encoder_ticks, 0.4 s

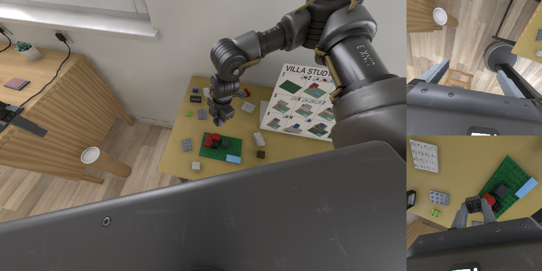R joints 97 21 -111 118 -71 -4 73, 437 -150 103, 1 0 -100, -92 -38 -1, 31. L joints 147 59 -130 128 -83 28 132, 383 406 321, 0 0 -100, -33 -94 1, 110. Torso joints 750. Camera 113 -13 626, 45 -10 -89, -21 -98 0
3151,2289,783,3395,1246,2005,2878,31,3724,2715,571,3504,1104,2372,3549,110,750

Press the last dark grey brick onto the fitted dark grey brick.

3187,2298,745,3545,1271,1977,3328,16,3724,2713,572,3503,1104,2373,3549,110,750
